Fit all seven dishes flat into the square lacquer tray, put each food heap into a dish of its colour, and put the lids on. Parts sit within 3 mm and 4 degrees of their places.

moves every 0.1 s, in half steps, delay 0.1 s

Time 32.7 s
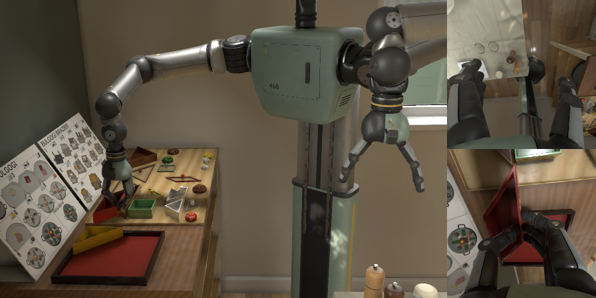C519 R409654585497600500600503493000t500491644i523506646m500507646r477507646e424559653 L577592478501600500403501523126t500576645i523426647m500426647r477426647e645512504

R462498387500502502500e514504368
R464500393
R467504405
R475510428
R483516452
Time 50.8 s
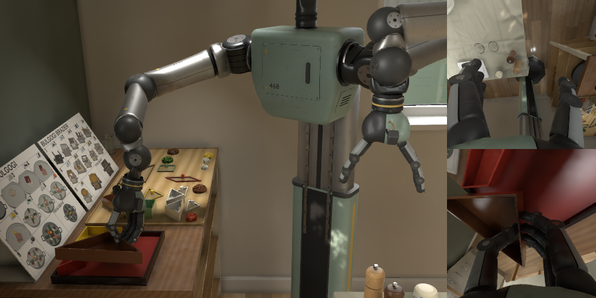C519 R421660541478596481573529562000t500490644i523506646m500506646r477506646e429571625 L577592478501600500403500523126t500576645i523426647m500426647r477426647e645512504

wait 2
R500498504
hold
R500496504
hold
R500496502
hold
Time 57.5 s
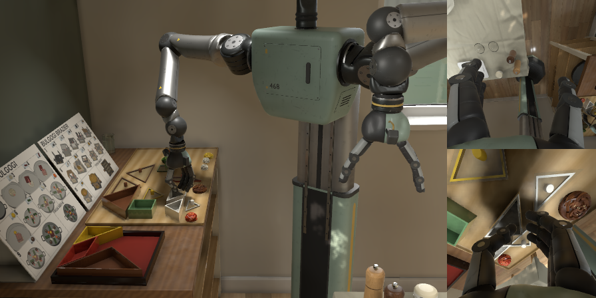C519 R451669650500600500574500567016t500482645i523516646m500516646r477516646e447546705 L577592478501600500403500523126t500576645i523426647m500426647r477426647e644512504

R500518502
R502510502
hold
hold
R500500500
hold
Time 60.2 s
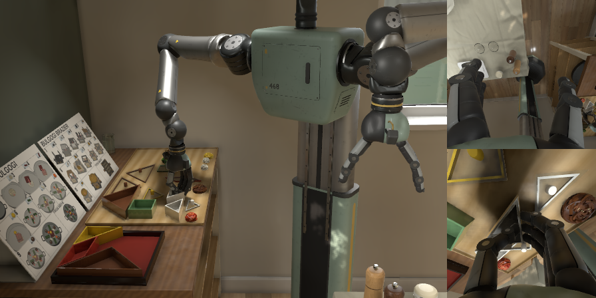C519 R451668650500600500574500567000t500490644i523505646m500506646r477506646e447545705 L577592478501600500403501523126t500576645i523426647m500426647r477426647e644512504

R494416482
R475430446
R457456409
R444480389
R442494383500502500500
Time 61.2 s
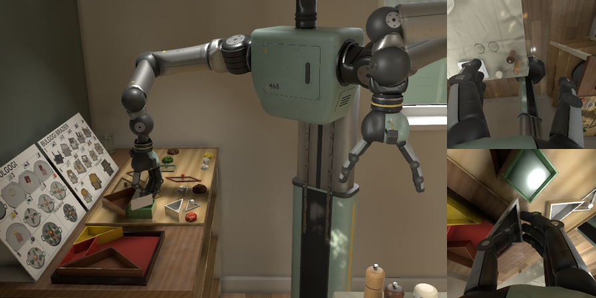C519 R427653600501600499576499566000t500490644i523505646m500506646r477506646e427561669 L577592478501600500403501523126t500576645i523426647m500426647r477426647e645512504

R444496383e474482376
R442496383e484482376
R444498391e494482376
R448502399498502502500e504490386
R457504417e510502400
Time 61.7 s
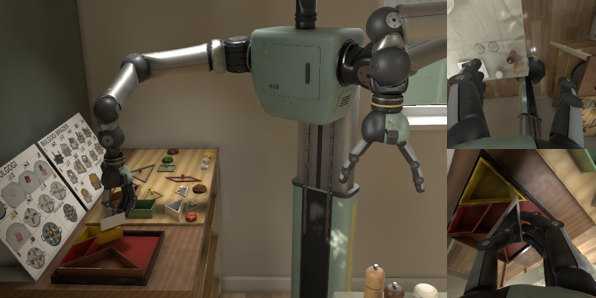C519 R413654571502600499576499565000t500490644i523505646m500506646r477506646e423557642 L577592477501600500403501523126t500576645i523426647m500426647r477426647e645512504

R469514436
R481520458
R492518482
R496514496
R498510502
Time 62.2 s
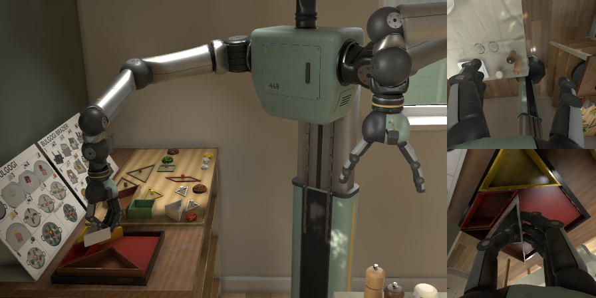C519 R406658558502600499576499565000t500491644i523505646m500506646r477506646e426559624 L577593477501600500403500523126t500576645i523426647m500426647r477426647e645512504

R500504502
R502500502500500502500
hold
hold
hold
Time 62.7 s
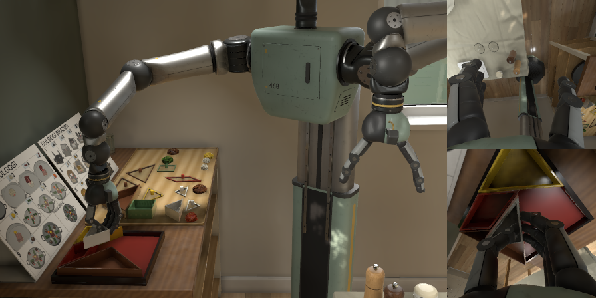C519 R406660558501600499576500565000t500491644i523505646m500506646r477506646e427560623 L577592478501600500403500523126t500576645i523426647m500426647r477426647e645512504

hold
Rt500528482i500481490
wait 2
R500508502504502496500
R500518502506504494500
R502526502
R502528502502500500500
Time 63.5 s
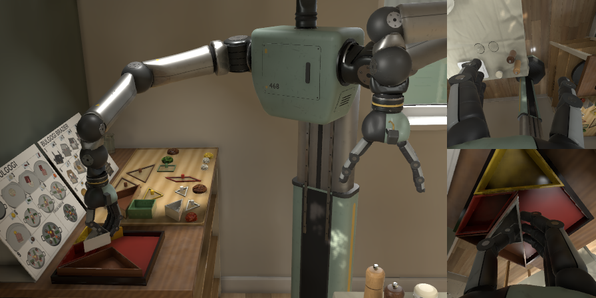C519 R406662558504600502577496563000t500490644i523505646m500506646r477506646e428561620 L577592478501600500403500523126t500576645i523426647m500426647r477426647e645512504

R502528502
R500526504500500500500
R500524504
R500520502
R502516502
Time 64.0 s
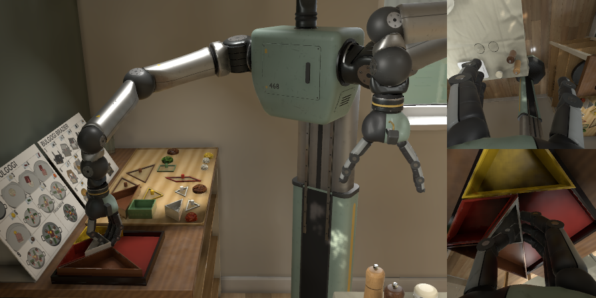C519 R406671558505600502577495563000t500490644i523505646m500506646r477506646e430566617 L577592478500600500403500523126t500576645i523426647m500426647r477426647e645512504

R502510502
R502504502
hold
R500498502
hold
R502500502
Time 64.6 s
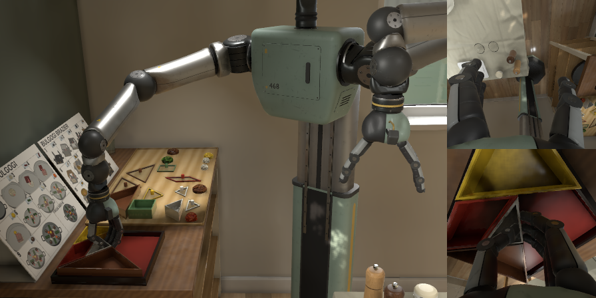C519 R406673558504600502577495563000t500490644i523505646m500506646r477506646e430567616 L577592478501600500403500523126t500576645i523426647m500426647r477426647e645512504

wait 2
R502498502t500515493i500490496m500492497r500491497
Rt500501500i500499500m500499500r500499500
R502496502t500499500i500501500m500501500r500501500
R502496502
R500496502t500500499i500501499m500501499r500501499
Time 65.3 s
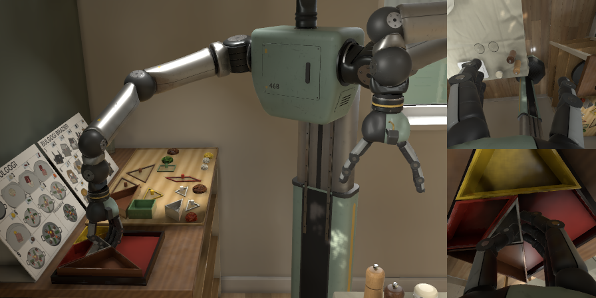C519 R406673558504600502577495563002t500488645i523507646m500508646r477508646e430567616 L577592478501600500403500523126t500576645i523426647m500426647r477426647e645512504

R500490502t500500499
R502476502t500496500i500505500m500505500r500505500
R500462506500502500500t500493500i500510500m500507501r500507501
R496446524502510498500i500508501
R493436548502518496500t500497500i500504500m500504500r500504500e479456540
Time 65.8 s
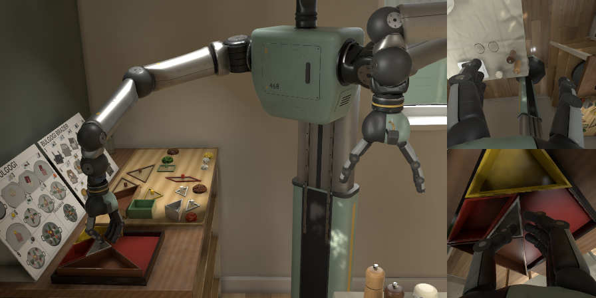C519 R406666559505600502578495562012t500484644i523513646m500513646r477513646e429564618 L577592477501600500403500523126t500576645i523426647m500426647r477426647e645512504

R487452584504532494500i500501500m500502500r500502500e477452566
R482476614506546490500e481468582
R480492622506552488500
R482498616504554486500
R484500608502556486500
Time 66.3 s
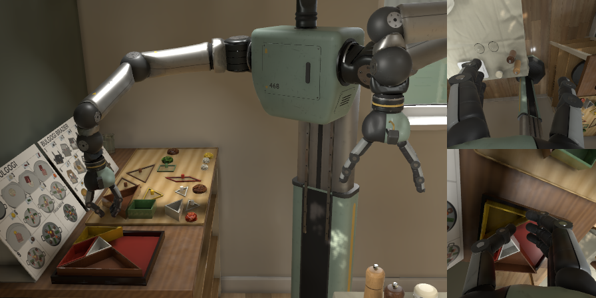C519 R402658585513599503595486528016t500482644i523516646m500515646r477516646e423555639 L577592478500600500403500523126t500576645i523426647m500426647r477426647e645512504

R484500604502556486500
R484500600502556486500
R486500602500556486500
R486500602498554488500
R484500608496556488500
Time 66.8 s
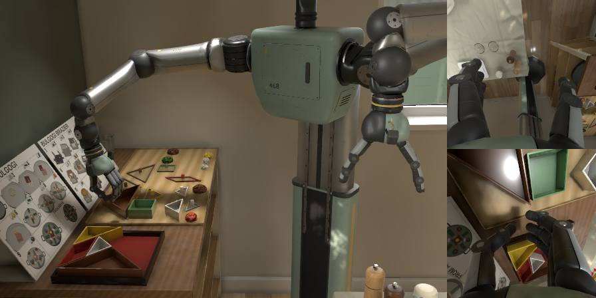C519 R397658616526596491592473471016t500482644i523516646m500515646r477516646e426556667 L577592478501600500403500523126t500576645i523426647m500426647r477426647e645512504

R484500614494556488500
R484502614494552488500
R484506610494546490500
R488510596494536494500
R491516576496526496500
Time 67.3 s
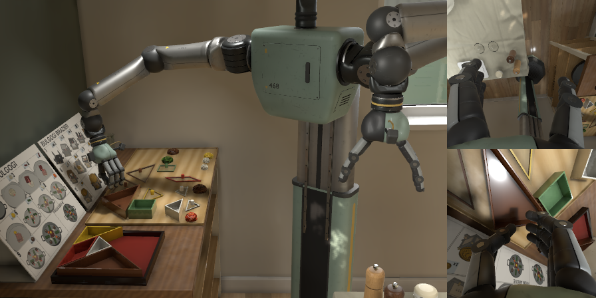C519 R392659646527593473566462435016t500482644i523516646m500515646r477516646e434555687 L577592478501600500403501523126t500576645i523426647m500426647r477426647e645512504

R495520548498514498500
R498518526
R502514508500502500500
R502510502
R502504502
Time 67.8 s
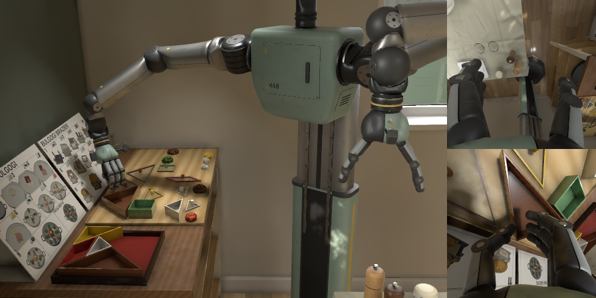C519 R391664652526592471561461431016t500482644i523516646m500515646r477516646e434556688 L577592478501600500403501523126t500576645i523426647m500426647r477426647e645512504

hold
R504498500
hold
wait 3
R504498500
R504498498
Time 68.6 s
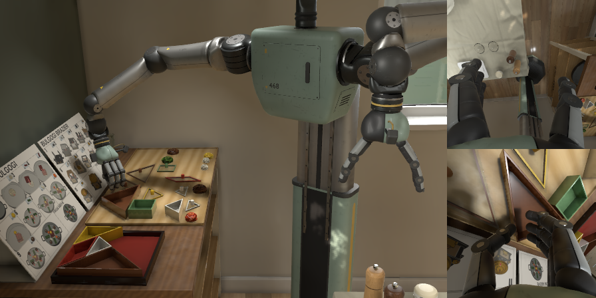C519 R391664652526592471561461431016t500482644i523516646m500515646r477516646e434556688 L577592478501600500403501523126t500576645i523426647m500426647r477426647e645512504

hold
hold
hold
R500514502
R498530502
R500534502
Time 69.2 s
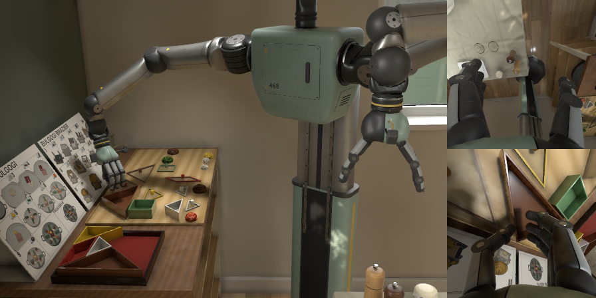C519 R391666652526592471561461431016t500482644i523516646m500515646r477516646e434557687 L577592478501600500403501523126t500576645i523426647m500426647r477426647e645512504

R502530502
R502520500
R502510500
R502504502
hold
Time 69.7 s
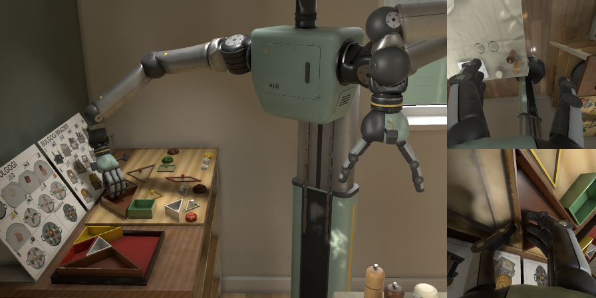C519 R390673652526592471561461431016t500482644i523516646m500515646r477516646e433561683 L577592478501600500403501523126t500576645i523426647m500426647r477426647e645512504

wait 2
Rt500502500i500497500m500498500r500497500
Rt500504500i500496500m500496500r500495500
Ri500496500
Rt500504500i500496500m500496500r500495500
Rt500504500i500496500m500496500r500495500
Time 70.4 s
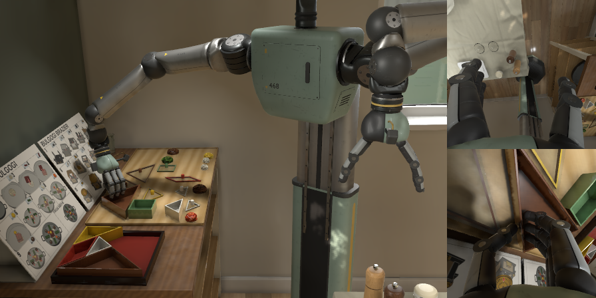C519 R390673652526592471561461431009t500485644i523512646m500511646r477511647e433561683 L577592478501600500403501523126t500576645i523426647m500426647r477426647e645512504

Ri500496500m500496500r500495500
Rt500499500i500496500m500496500r500495500
Ri500496500m500496500
Rt500501500i500501500m500501500r500499499
Rt500513495i500495498m500495498r500494497
Rt500525487i500489494m500489494r500488494
Rt500531481i500484492m500484492r500483491
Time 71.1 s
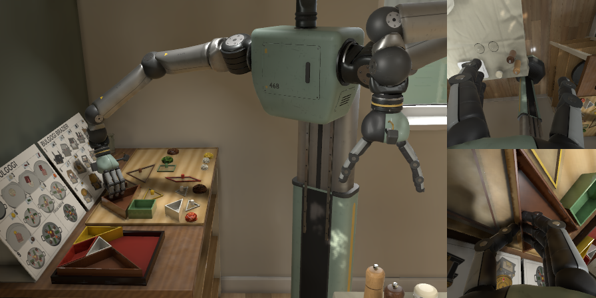C519 R390673652526592471561461431001t500488644i523507646m500507646r477506647e433561683 L577592478501600500403501523126t500576645i523426647m500426647r477426647e645512504

hold
Ri500484492m500484492r500482491
hold
Rt500527483
hold
R504484500
R504464500
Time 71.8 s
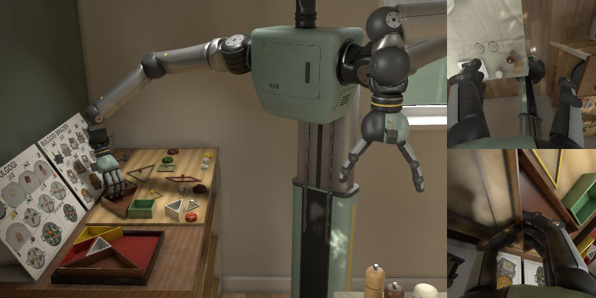C519 R390673652526592471561461431000t500490643i523506646m500506646r477506646e433560684 L577592478501600500403501523126t500576645i523426647m500426647r477426647e645512504

R504440500
R504418498
R512416472
R527434432498500498500
R538456397
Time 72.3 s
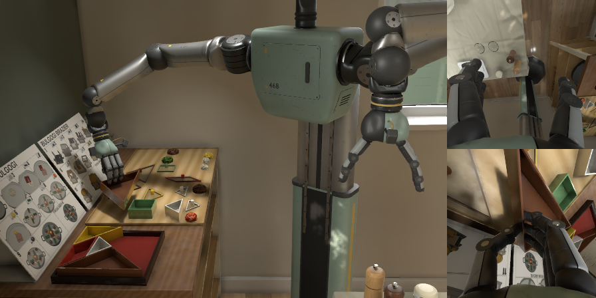C519 R393655645526592471561461431000t500491643i523507646m500507646r477506647e436553691 L577592478501600500403501523126t500576645i523426647m500426647r477426647e645512504

R542478383
R542492379
R544496381498502500500
R546494381498502498500e477508454
R544494383498502498500t500526485i500482491m500483491r500481490e475508444
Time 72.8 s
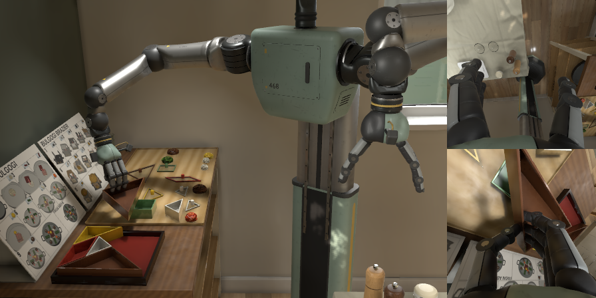C519 R404652612526592471560461431000t500491643i523507646m500507646r477506647e432555683 L577592478501600500403501523126t500576645i523426647m500426647r477426647e645512504

R540494383e477512438
R544496385e477514430
R544496383
R542496385498502500500
R538500395
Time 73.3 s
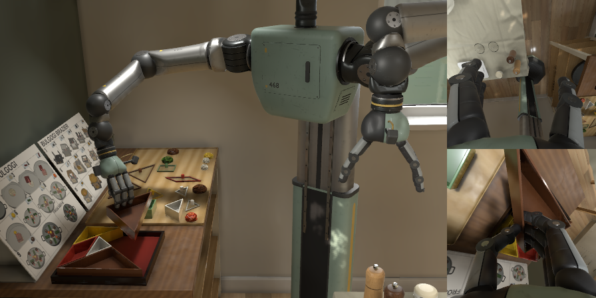C519 R414652583526592471560460430000t500491643i523507646m500507646r477506647e426558668 L577592478501600500403501524126t500576645i523426647m500426647r477426647e645512504

R533504409
R527510428
R519514452
R512516472
R506514490
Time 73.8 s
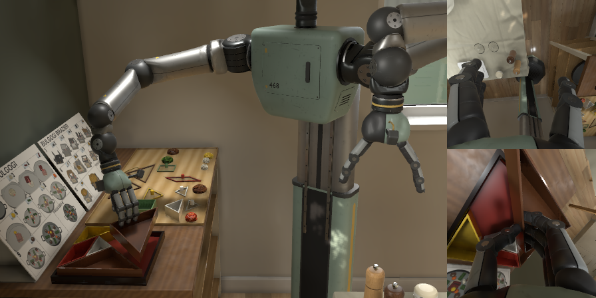C519 R421656562526592470559460430000t500491643i523507646m500507646r477506647e424563650 L577592477501600500403501523126t500576645i523426647m500426647r477426647e645512504

R502510500
R502506502
hold
hold
hold
hold
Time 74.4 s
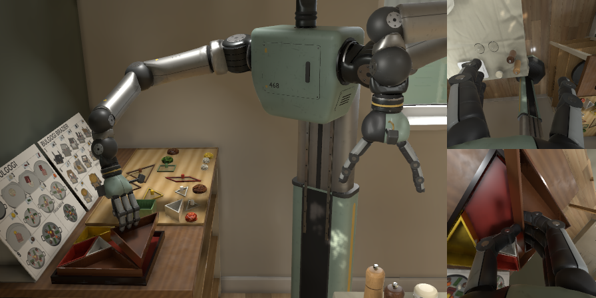C519 R421658561526592470559460430000t500491643i523507646m500507646r477506647e425564648 L577592478501600500403501523126t500576645i523426647m500426647r477426647e645512504

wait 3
Rt500525486i500482490m500482490r500480489
R500496504
Re496492494
hold
R502496502
hold
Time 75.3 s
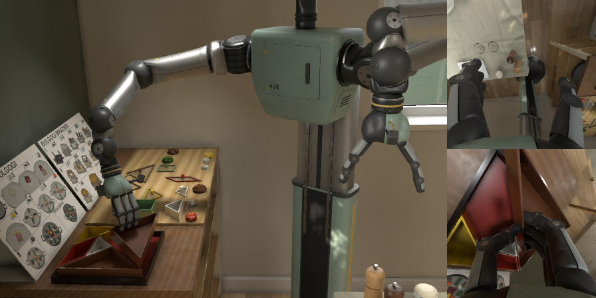C519 R421658561526592470559460430000t500490643i523507646m500506646r477506647e424563648 L577592478501600500403501523126t500576645i523426647m500426647r477426647e645513504

R502498502498500498500
R502506504494500494500
R500514504490500490500
R500516506488500488500
R500514506488500488500
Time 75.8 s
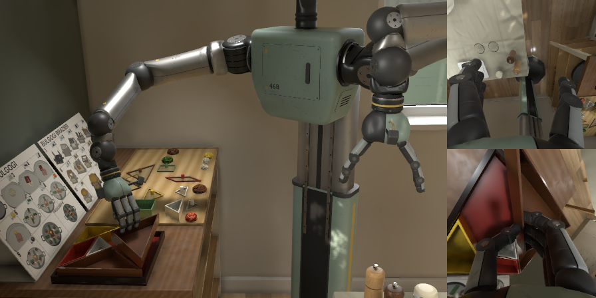C519 R421661561532588465557453433000t500490643i523507646m500506646r477506647e425566650 L577592478501600500403501523126t500576645i523426647m500426647r477426647e645513504

R500520506490500492500
R502524504494500494500
R502526504
R502526502
R502524502498500500500
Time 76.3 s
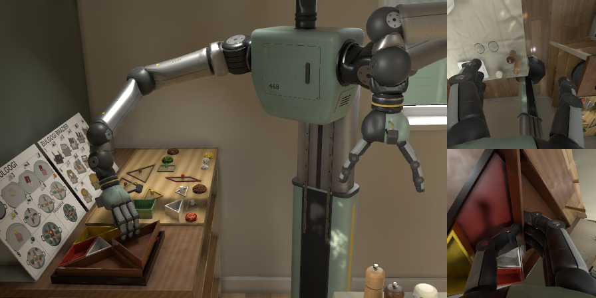C519 R421668562536585461555447435000t500490643i523507646m500506646r477506647e426569650 L577592478501600500403501523126t500576645i523426647m500426647r477426647e645513504

R502520502
R502516504
R502510502
Rt500524487i500481489
R502500502
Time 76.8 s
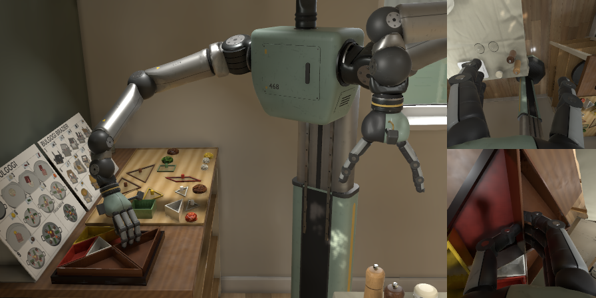C519 R421673562536585461555447435000t500490643i523507646m500506646r477506647e426572648 L577592478501600500403501523126t500576645i523426647m500426647r477426647e645513504

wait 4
R502498502500500500500t500519491i500486492m500486493r500485492
Rt500507498i500495498m500495498r500495498
R502496502t500499500i500501500m500501500r500501500
hold
R502494500t500499499m500500499
R502490500i500500499m500500499r500500499
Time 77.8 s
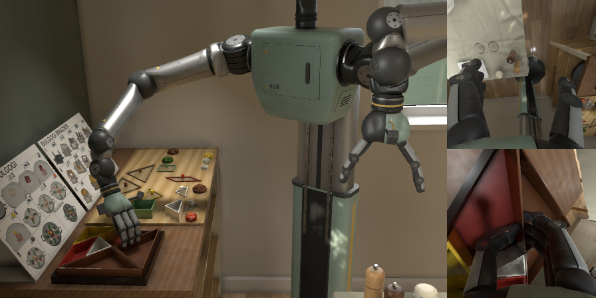C519 R421673562535585461555447435003t500488644i523509647m500508647r477508647e426572648 L577592478501600500403501523126t500576645i523426647m500426647r477426647e645512504

R502478502t500498499i500502499m500502499r500502499
R500464506t500495500i500508500m500508500r500507499
R500448522502506502500t500493501r500508500
R503442546504512504500t500495502i500505501m500505501
R503454582508522506500t500498501
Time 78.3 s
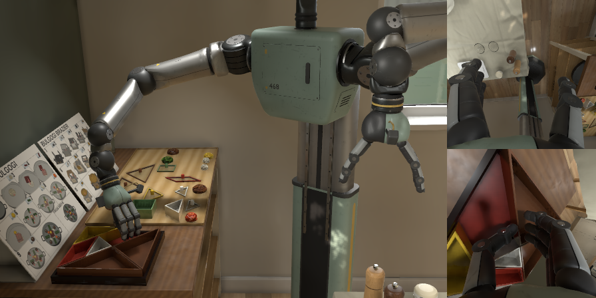C519 R421664565533586461553449433015t500482644i523515646m500515646r477514646e426566657 L577593477501600500403501523126t500576645i523426647m500426647r477426647e645513504

R504474610512532508500t500501500
R504488620514538508500t500501500
R504496624516542508500
R504498620518542508500
R504498622520544506500
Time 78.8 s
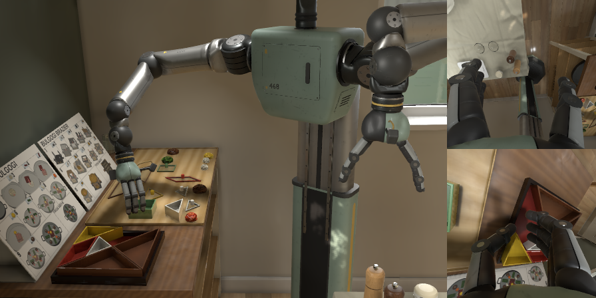C519 R421659592515592464534461415017t500482644i523516647m500516647r477516647e431559681 L577592478500600500403500523126t500576645i523426647m500426647r477426647e645512504

R504498618518540504500
R502500618518538504500
R502506606514530502500
R501512584510522500500
R501518562508514500500
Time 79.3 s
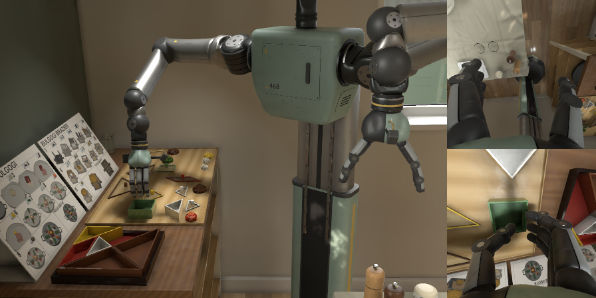C519 R421660627500598478499478402017t500482645i523516647m500516647r477516647e443548702 L577592478501600500403500523126t500576645i523426647m500426647r477426647e645512504

R503520540504506500500
R500518520502502500500
R502514510
R502508504
R502504502
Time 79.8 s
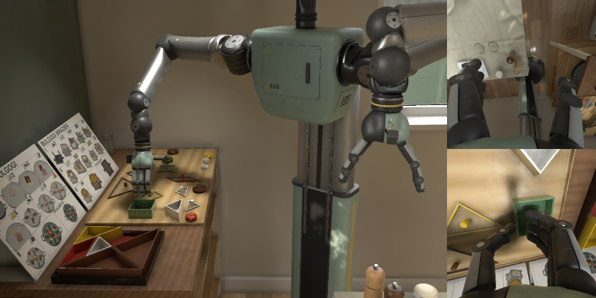C519 R421664635499598481495481402017t500482645i523516647m500516647r477516647e444547702 L577592478501600500403501523126t500576645i523426647m500426647r477426647e644512504

hold
hold
hold
R498514502
R496530504500502500500
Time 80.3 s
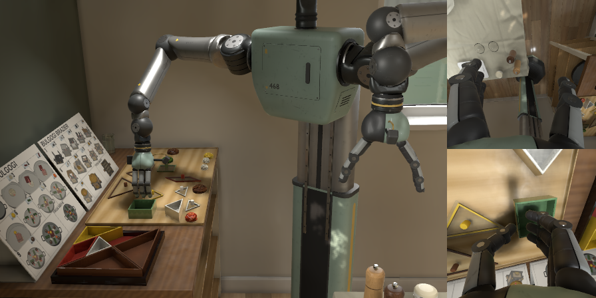C519 R421665635499598481495481402017t500482645i523516647m500516647r477516647e444547702 L577592478501600500403501523126t500576645i523426647m500426647r477426647e644512504

R498534504
R502530502
R502520502
R502512500
hold
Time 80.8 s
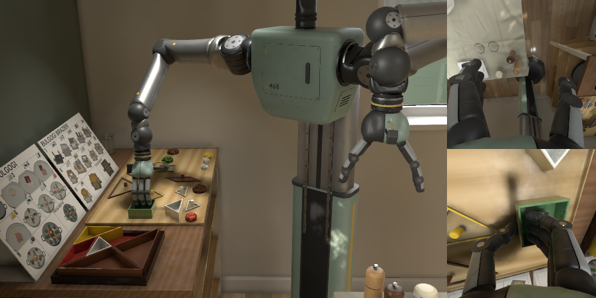C519 R420674635499598481494481402017t500482645i523516647m500516647r477516647e441551699 L577592478501600500403501523126t500576645i523426647m500426647r477426647e645512504

hold
hold
R502500502t500503500i500496500m500496500r500497500
Rt500504500i500495500m500495500r500495500
Rt500504500i500494500m500495500r500495500
R502498500t500504501i500494500m500495500r500495500
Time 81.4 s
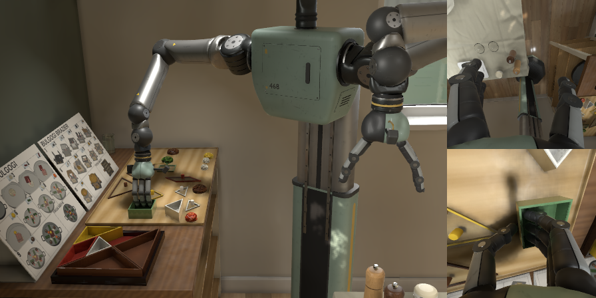C519 R420674635499598481494481402011t500484645i523513647m500512647r477513647e441551699 L577592478501600500403501523126t500576645i523426647m500426647r477426647e645512504

Rt500504501i500494500m500495500r500495500
Rt500505500i500494500m500495500r500495500
Rt500506500m500495500r500495500
Rt500506497i500496498m500497499r500497499
Rt500518490i500490494m500491495r500492495
Rt500529482i500484491m500485492r500486492
Rt500531479i500482490m500483491r500484491
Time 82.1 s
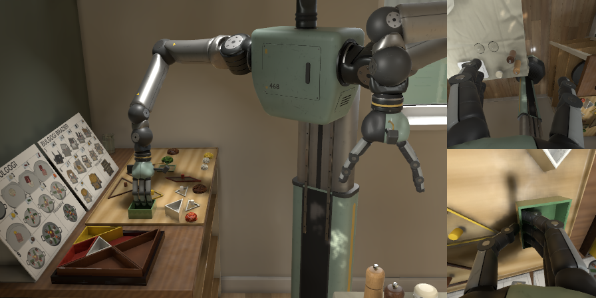C519 R420674635499598481494481402000t500489645i523506647m500506647r477507646e441551699 L577592478501600500403501523126t500576645i523426647m500426647r477426647e645512504

Rt500530480i500482491r500483492
hold
Rt500529481
hold
R502486500
R502464500
R500438498
